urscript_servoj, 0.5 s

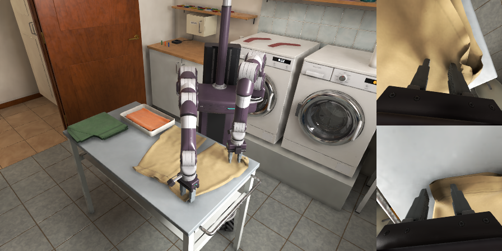R joints -7 91 -13 51 0 51 -134, 613 -123 820, 0 0 -100, -63 -77 0, 46. L joints -18 34 45 102 15 -1 13, 327 105 822, -1 1 -100, -19 98 1, 39. Torso joints 768. Base. Camera 1431 -49 1727, -84 -8 -54, -11 99 2
servoj([-0.1203, 1.5907, -0.2317, 0.8860, -0.0034, 0.8938, -2.3340]) # right
rq_move(129) # right
servoj([-0.3078, 0.5979, 0.7850, 1.7795, 0.2643, -0.0101, 0.2337]) # left
rq_move(148) # left
set_torso([0.768])
set_base([0.000, 0.000, 0.0000])

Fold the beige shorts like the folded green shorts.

servoj([-0.1195, 1.6271, -0.2331, 0.8384, -0.0030, 0.9096, -2.3351]) # right
servoj([-0.2112, 0.5175, 0.9236, 1.7272, 0.1904, -0.0178, 0.2103]) # left
